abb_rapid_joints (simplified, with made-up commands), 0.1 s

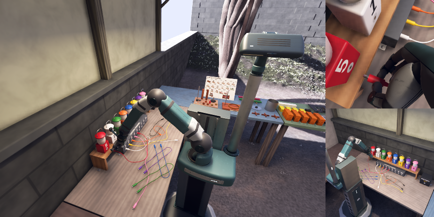R joints 88 44 103 13 103, 111 -592 906, 60 -39 -70, -78 -8 -63, 2, tips 18 34 106, 19 57 108, 7 45 62. Torso joints 688. Base. Camera 727 42 1752, -80 -32 -51, -39 92 2
MoveAbsJ [87.9,43.7,102.7,12.6,103.0], v10, fine, tool0;
g_MoveTo 1.8;
Set_thumb [18.3,34.2,106.4];
Set_index [18.7,56.7,108.2];
Set_middle [6.5,45.2,62.4];
Set_torso [688.4];
Set_base [0.0,0.0,0.0];

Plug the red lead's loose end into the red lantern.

MoveAbsJ [87.9,44.1,101.6,13.7,103.2], v50, fine, tool0;
g_MoveTo 0.0;
Set_thumb [19.0,40.1,103.6];
Set_index [19.6,50.8,105.4];
Set_middle [6.6,44.6,63.1];
Set_base [0.1,0.0,0.0];
